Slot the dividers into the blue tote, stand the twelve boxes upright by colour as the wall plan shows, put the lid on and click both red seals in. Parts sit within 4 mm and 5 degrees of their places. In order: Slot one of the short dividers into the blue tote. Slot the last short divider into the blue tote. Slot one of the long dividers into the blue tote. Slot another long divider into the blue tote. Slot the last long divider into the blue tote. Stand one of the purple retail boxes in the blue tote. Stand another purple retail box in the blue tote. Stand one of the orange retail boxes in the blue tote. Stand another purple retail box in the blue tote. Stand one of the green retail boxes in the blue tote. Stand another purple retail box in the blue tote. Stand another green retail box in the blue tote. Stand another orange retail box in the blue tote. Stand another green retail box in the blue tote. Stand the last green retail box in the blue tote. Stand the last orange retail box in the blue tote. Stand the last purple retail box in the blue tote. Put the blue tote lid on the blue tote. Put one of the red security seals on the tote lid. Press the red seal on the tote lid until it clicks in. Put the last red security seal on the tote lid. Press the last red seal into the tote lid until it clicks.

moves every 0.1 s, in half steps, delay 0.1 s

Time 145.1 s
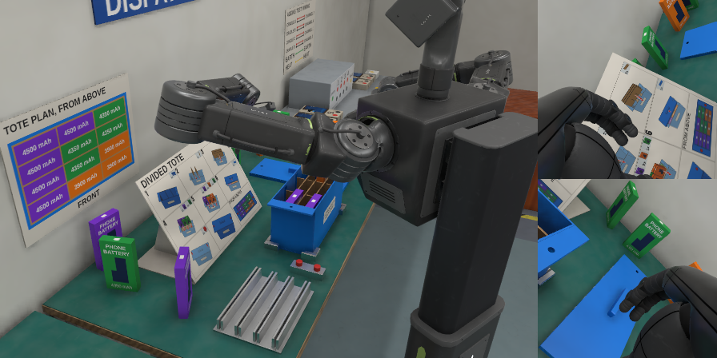C528 R575662627499600500406500533047t512510605i519569605m505569605r492534556l482533550e662595592 L481635547500600500537500407036t512485605i520437605m506436606r492467555l482467550e467577454

R578502613502494500500
R580502613500494500500
R578502611502494500500
R574502606502494500500
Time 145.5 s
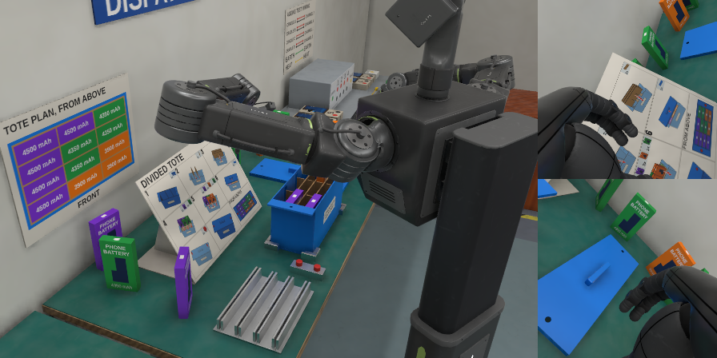C528 R588662646500600499405500530047t512510605i519569605m505569605r492534556l482533550e663598592 L481635547500600500537500407036t512485605i520437605m506436606r492467555l482467550e467577454

R564502590502494500500
R550500570e465510519
R531500542e476500512
R515498519e483496508
